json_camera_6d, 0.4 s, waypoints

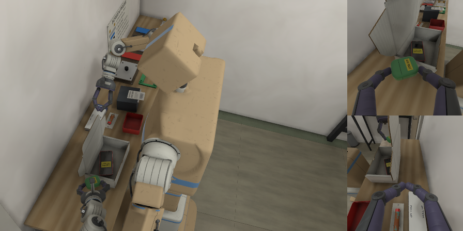R -349 -33 1390, -24 97 -1, -97 -24 4, 0, tips 0 -6 146, 0 7 146. L -332 285 1209, -26 -23 94, 96 -10 25, 56, tips 0 36 146, 0 -36 147. Base. Camera 1242, 13 -64 -76
{"right": {"position": [-0.349, -0.033, 1.390], "rotation": [-0.035, -0.022, -0.999, -0.971, -0.237, 0.039], "gripper": 0.000, "thumb": [0.000, -0.006, 0.146], "index": [0.000, 0.007, 0.146]}, "left": {"position": [-0.332, 0.285, 1.209], "rotation": [-0.038, -0.969, -0.243, 0.964, -0.099, 0.246], "gripper": 0.056, "thumb": [0.000, 0.036, 0.146], "index": [0.000, -0.036, 0.147]}, "base": [0.000, 0.000, 0.000]}

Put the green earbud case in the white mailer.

{"right": {"position": [-0.350, -0.033, 1.391], "rotation": [-0.035, -0.021, -0.999, -0.971, -0.237, 0.039], "gripper": 0.000, "thumb": [0.000, -0.004, 0.144], "index": [0.000, 0.003, 0.145]}, "left": {"position": [-0.304, 0.216, 1.260], "rotation": [-0.065, -0.965, -0.253, 0.954, -0.135, 0.268], "gripper": 0.041, "thumb": [0.000, 0.024, 0.144], "index": [0.000, -0.018, 0.143]}, "base": [0.000, 0.000, 0.000]}
